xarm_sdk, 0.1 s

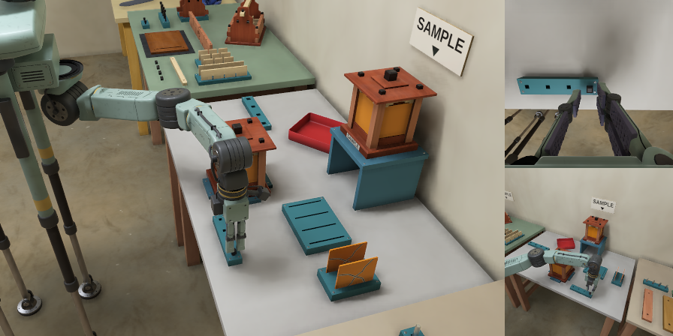R 578 -562 70, 0 1 -100, 0 -100 -1, 27. Base. Camera 374 -1323 859, 25 77 -59, 95 -30 2
arm.set_servo_cartesian([577.9, -561.7, 70.4, -179.7, 0.1, -0.2])
arm.set_gripper_position(191)
base.move(0.0, 0.0, 0.0)

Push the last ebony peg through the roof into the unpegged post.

arm.set_servo_cartesian([577.6, -562.6, 63.4, -180.1, 0.0, -0.4])
